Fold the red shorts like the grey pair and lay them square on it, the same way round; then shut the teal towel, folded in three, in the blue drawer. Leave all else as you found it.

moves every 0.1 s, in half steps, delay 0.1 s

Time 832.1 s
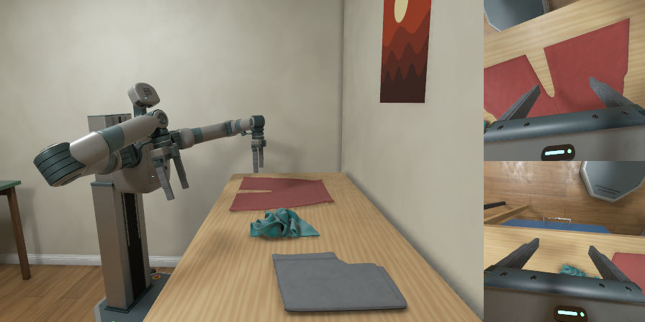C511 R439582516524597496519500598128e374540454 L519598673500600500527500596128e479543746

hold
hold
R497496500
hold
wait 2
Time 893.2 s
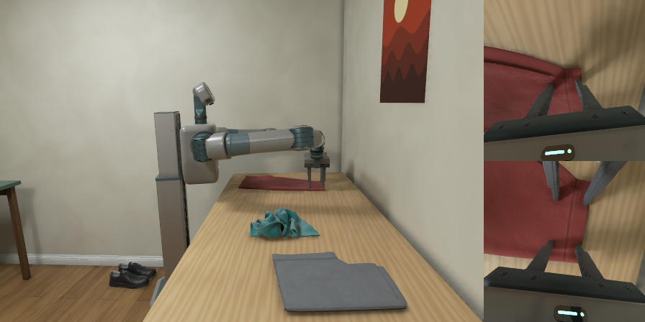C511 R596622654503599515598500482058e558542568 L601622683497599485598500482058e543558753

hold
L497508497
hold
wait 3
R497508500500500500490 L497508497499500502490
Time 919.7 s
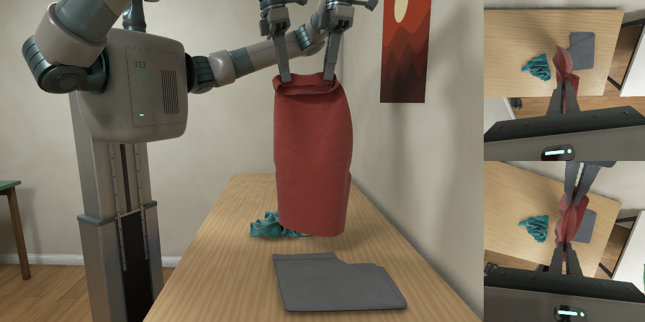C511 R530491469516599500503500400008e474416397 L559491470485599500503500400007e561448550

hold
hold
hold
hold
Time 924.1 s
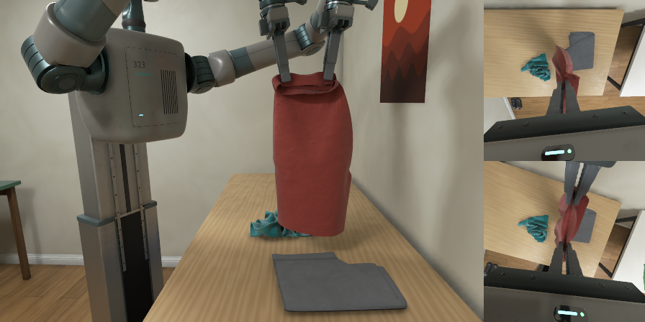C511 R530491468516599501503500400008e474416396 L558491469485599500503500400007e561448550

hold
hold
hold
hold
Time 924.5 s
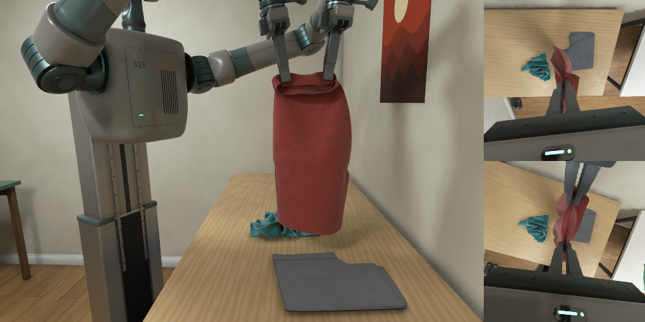C511 R530491468516599501503500400008e474416396 L558491469485599500503500400007e561448550

hold
hold
hold
hold
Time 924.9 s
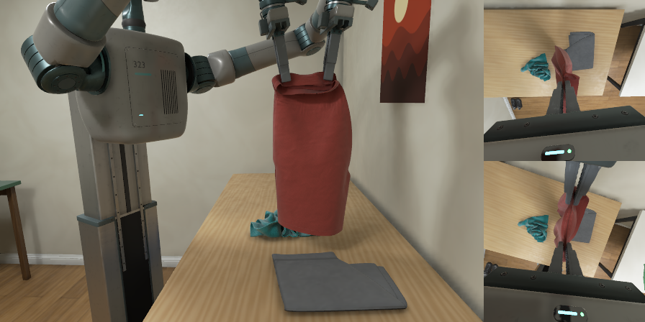C511 R530491468516599501503500400008e474416396 L558491469485599500503500400007e561448550

hold
hold
hold
hold
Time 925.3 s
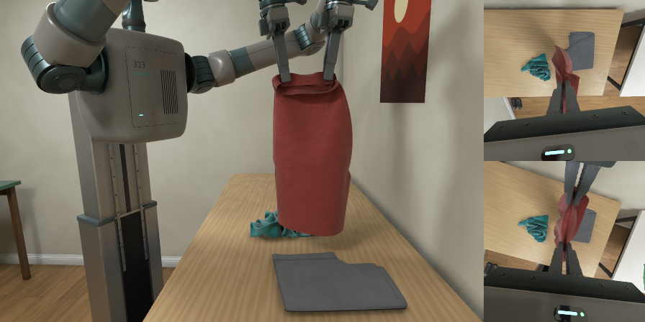C511 R530491468516599501503500400008e474416396 L558491469485599500503500400007e561448550

hold
hold
hold
hold
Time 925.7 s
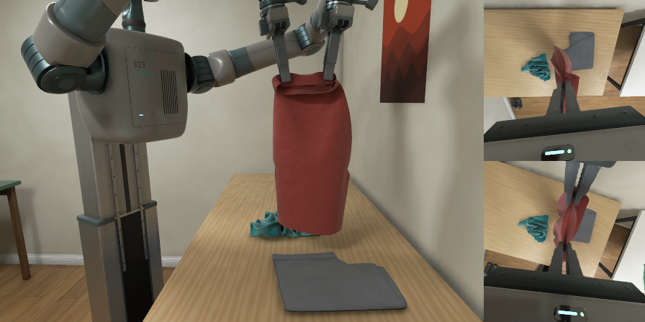C511 R530491468516599501503500400008e474416396 L558491469485599500503500400007e561448550

hold
hold
hold
hold
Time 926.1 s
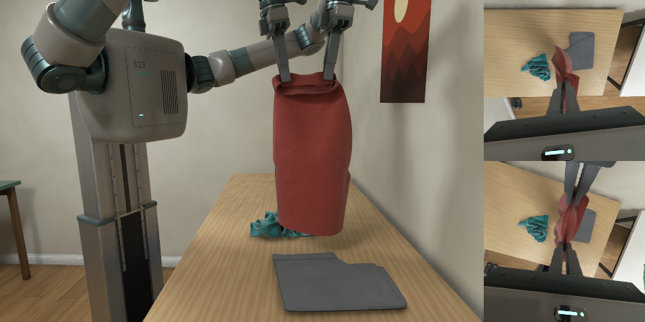C511 R530491468516599501503500400008e474416396 L558491469485599500503500400007e561448550

hold
hold
hold
hold
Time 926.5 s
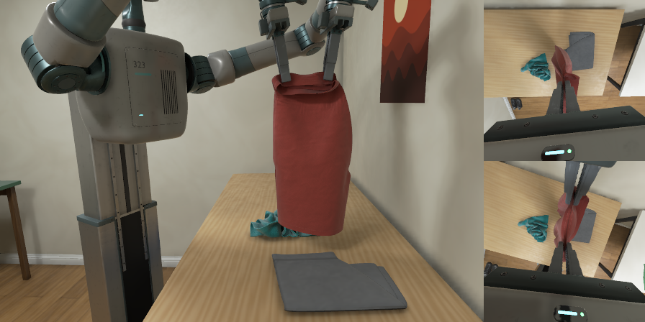C511 R530491468516599501503500400008e474416396 L558491469485599500503500400007e561448550

hold
hold
hold
hold
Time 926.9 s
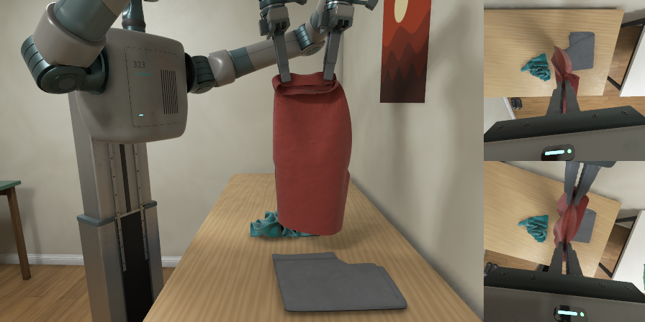C511 R530491468516599501503500400008e474416396 L558491469485599500503500400007e561448550

hold
hold
hold
hold
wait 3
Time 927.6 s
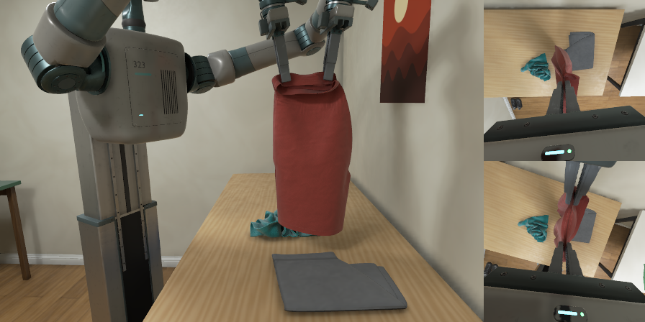C511 R530491468516599501503500400008e474416396 L558491469485599500503500400007e561448550

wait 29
R496500502 L496500502
R495504506 L495502506
R492510512 L492510512
R490516518 L490514518
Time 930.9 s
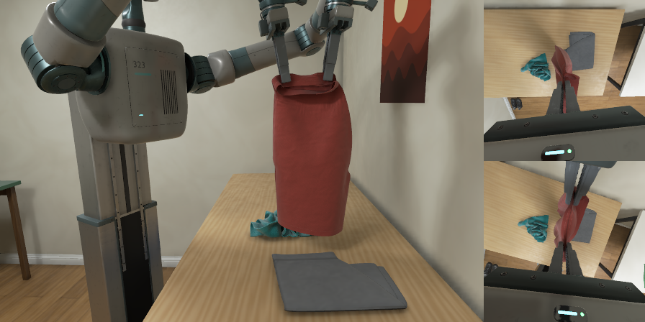C511 R530492469516599501503500400008e474416397 L558492469485599500503500400007e561448550

R487524521 L489524522
R486530525 L486530525
R484538525 L485536527
R484544525500502500500 L485542527
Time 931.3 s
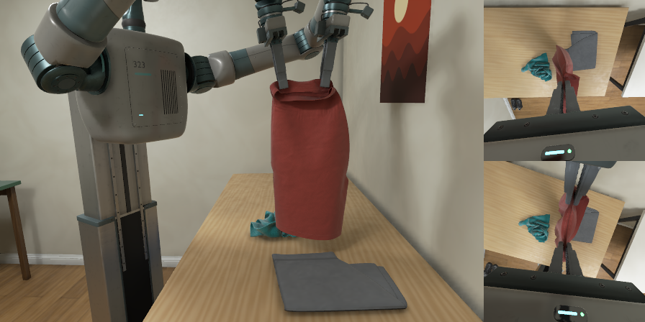C511 R528496473516599500503500400008e476417399 L557497473485599500503500400007e561451554

R485550521 L485550521500502500500
R487556515 L487556515
R490560505 L490560505e502528513
R492564491 L494562492e506526500
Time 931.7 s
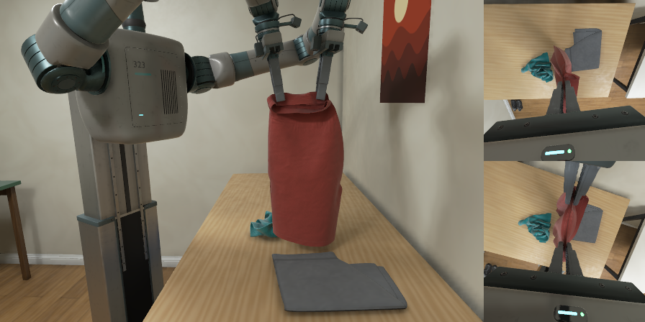C511 R527505476516599500502500400008e479419402 L555506477485599500502500400007e561456559

R495564472 L497562473e510524482
R497562458 L497562458e514526465
R497562448 L496562446e516526453
R497560442 L497560442e516524451
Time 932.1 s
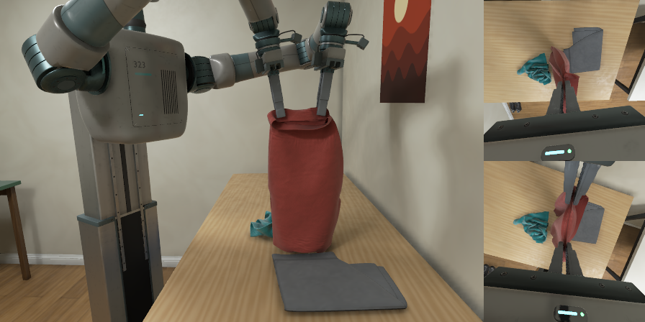C511 R526517472516599500502500400008e481424399 L555517473484599500502500400007e562460557

R497558442500502500500 L497556442497500500500
R497556445497502500500 L497556445
R496556446 L497556448
R496554446 L497554445496500499500
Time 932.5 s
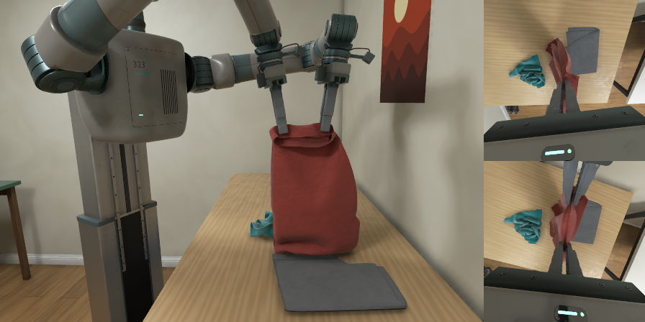C511 R527527462516599500502500400008e481429392 L555527463484599499502500400007e565464549

R497554442496500499500 L498552443
R497554442 L498552441496500499500
R497552439496500499500 L495552441496500499500
R497552439 L495552441496500499500
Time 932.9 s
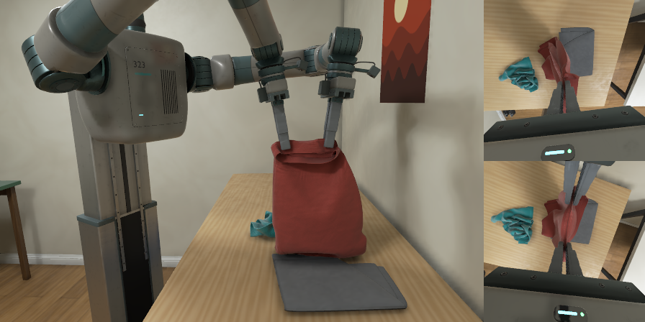C511 R527537453516599498502498400008e481434386 L555537453484599498502498400007e566469541

R498550441497500500500e495528469 L495550441496500499500e506526447
R497550439496502499500 L497550439496500499500e503524444
R497550439494500500500 L497548439496500499500
R497548439494500500500 L497548439493500499500
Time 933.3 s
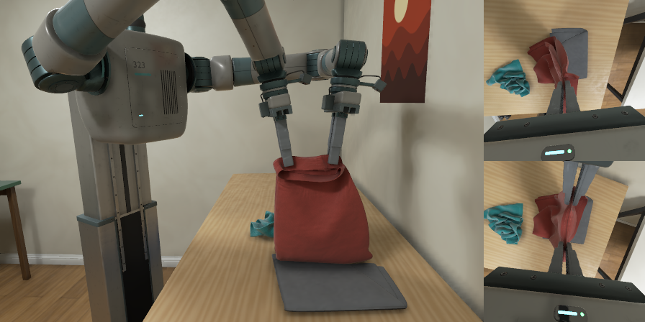C511 R527546442516599496502496400008e480439380 L555546443484599496502496400007e567474532

R495548438494500500500 L498548438
R497548436493502499500 L498548438493500499500
R495548438 L497548436493500499500
R497548436493500499500 L497546436493500499500
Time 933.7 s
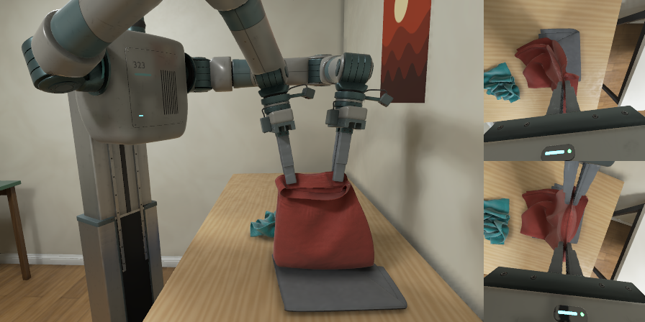C511 R527555432515599493502492400008e479444375 L555555432484598493502493400007e567479523

R495546435493500499500 L495546435493500499500
R496546434493500499500 L496544434494500498500
R498542432 L498542432493500499500
R498540432493500499500e489526472 L498540432493500499500e487528441
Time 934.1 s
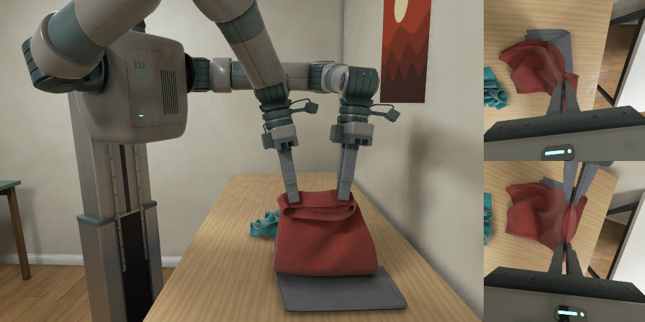C511 R527563421516598489502489401008e477449370 L555563421484598489502489401007e566485514

R496538431493500499500e488522474 L499536431493500499500e485526440
R496534431493500499500e488520477 L498534432493500499500e483526440
R498532432493500499500e483530467 L498532432491500498500e483528440
R498530432493502499500e477548456 L498530432
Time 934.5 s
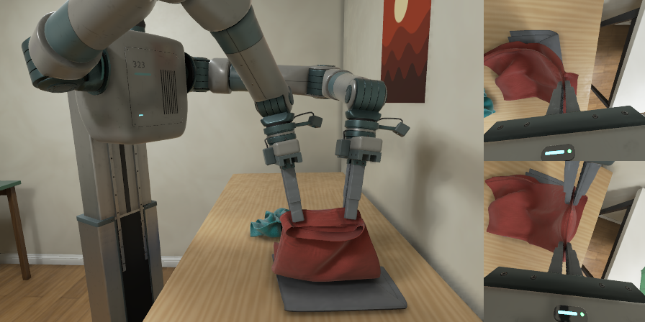C511 R527570409516598486502485401008e475452365 L555570409484598486501486401007e564489504

R499526436493500499500e477548459 L498526435493500499500
R500522439493500499500 L498522441493500499500
R500518448 L499516449
R498514456496500499500e482530474 L498512456494500498500
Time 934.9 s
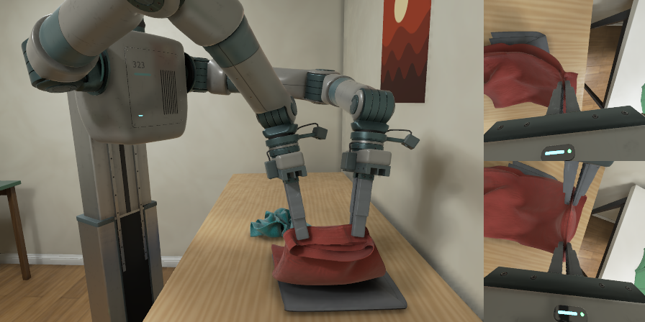C511 R527575398516597482502482402008e471459359 L555575398484597482501482402007e561494495

R497510466496500499500e484534476 L497510466
R498506472e486534480 L499506473496498499500
R498504480e490524487 L498504480
R498502487497500500500 L499500486
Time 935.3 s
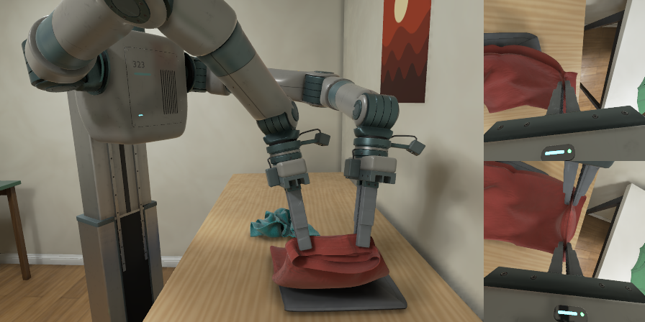C511 R527577392516597481502480402008e468463354 L555577392485597480502480402007e558496490

hold
R498498499 L498498499498500499500
hold
R499498502
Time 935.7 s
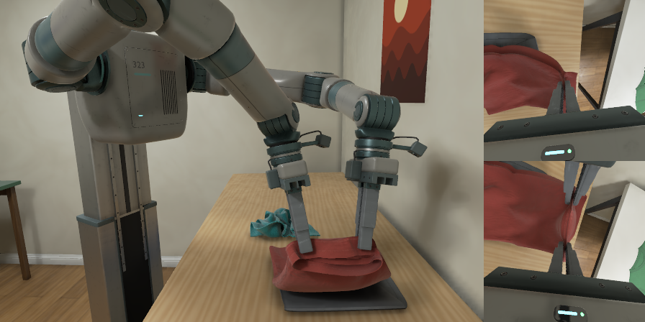C511 R527577390516597480502479402008e467465353 L555577391485597480502480402007e558496488

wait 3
L499496502
R499498504 L500496503
hold
hold
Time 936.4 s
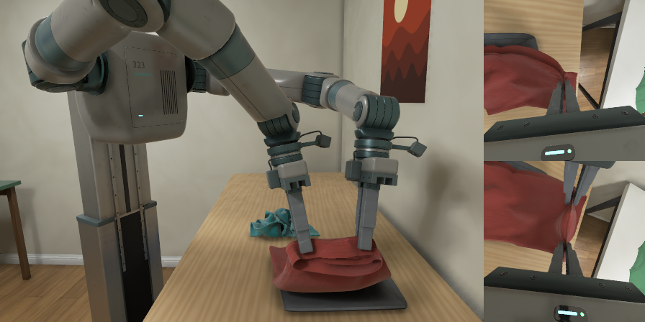C511 R527578391516597480502479402008e467465353 L555577391485597479502480402007e558496489

hold
hold
R505500497 L504500498
R513504490 L514504493497500500500
R526510482497502500500 L527510484
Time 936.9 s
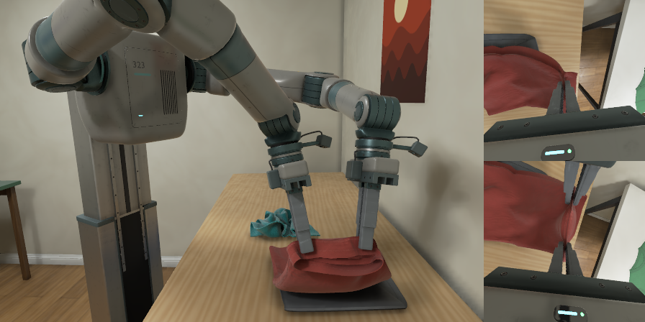C511 R528578390516597480502479402008e467465354 L556578391485597479502479402007e558496489

R536516476 L536516476494500500500
R542520470496500499500 L542520470
R543520466494500498500 L543522468493500499500
R543520463493500499500 L541520464493500499500
